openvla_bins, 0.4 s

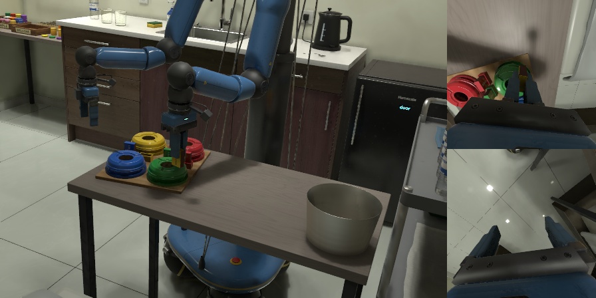R -490 -113 1706, -7 92 39, 55 36 -75, 94. L -130 9 1342, -7 92 38, -64 25 -72, 14. Base. Camera 653, 7 -92 -38

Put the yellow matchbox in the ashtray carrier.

128 128 128 128 128 128 255 84 100 183 131 90 112 34 128 128 128
